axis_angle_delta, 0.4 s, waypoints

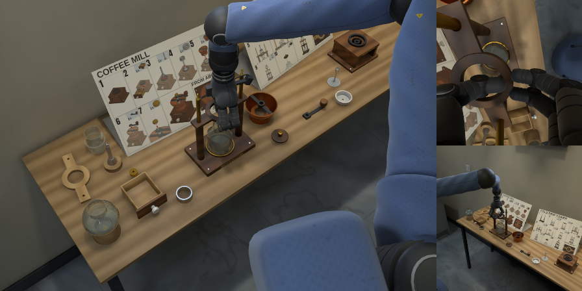R 748 -411 972, -4 2 -100, -94 35 4, 5, tips 0 -16 157, 15 11 159, -15 11 159. Base. Camera 51 143 2059, 47 -36 -81, -61 -79 0

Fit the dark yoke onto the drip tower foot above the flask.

position: 0.0 0.0 -0.2; rotation: -0.45 -0.89 0.07 0.1; gripper: 0.0; thumb: 0.0 1.4 -0.9; index: 0.0 -1.3 -0.7; middle: 0.0 -1.3 -0.7
base: 0.0 0.0 0.0
